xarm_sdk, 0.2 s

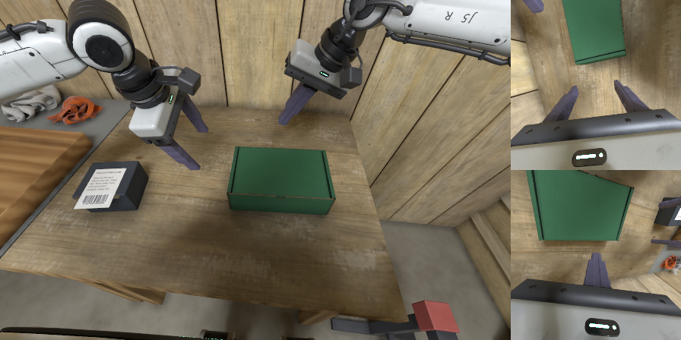R 579 -39 171, 17 39 -91, -1 92 39, 0. L 490 159 150, 29 -17 -94, -95 3 -30, 88. Base. Camera 147 5 478, 65 4 -76, 6 -100 0
right.set_servo_cartesian([579.1, -39.0, 171.4, 156.7, 9.4, 176.4])
right.set_gripper_position(0)
left.set_servo_cartesian([489.8, 159.0, 149.7, -162.5, -8.6, -94.8])
left.set_gripper_position(587)
base.move(0.0, 0.0, 0.0)

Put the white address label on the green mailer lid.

right.set_servo_cartesian([574.2, -31.3, 176.7, 161.6, 11.5, 176.3])
left.set_servo_cartesian([495.6, 211.0, 157.2, -157.1, -10.3, -96.2])
left.set_gripper_position(534)
